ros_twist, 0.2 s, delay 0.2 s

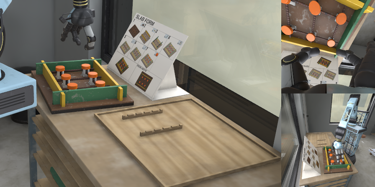R 767 376 963, 9 -1 -100, 17 98 1, 48, tips 0 -37 158, 30 120 161, 0 34 160, -30 120 161. Camera -492 -1059 1556, 70 60 -39, 67 -74 6

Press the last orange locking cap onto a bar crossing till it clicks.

twist: {linear: {x: -0.064, y: -0.034, z: 0.058}, angular: {x: 0.01, y: 0.14, z: 0.01}}
gripper: {position: 0.048}
thumb: {thumb_x: 0.000, thumb_y: 0.000, thumb_z: 0.000}
index: {index_x: 0.000, index_y: 0.000, index_z: 0.000}
middle: {middle_x: 0.000, middle_y: 0.000, middle_z: 0.000}
ring: {ring_x: 0.000, ring_y: 0.005, ring_z: -0.006}
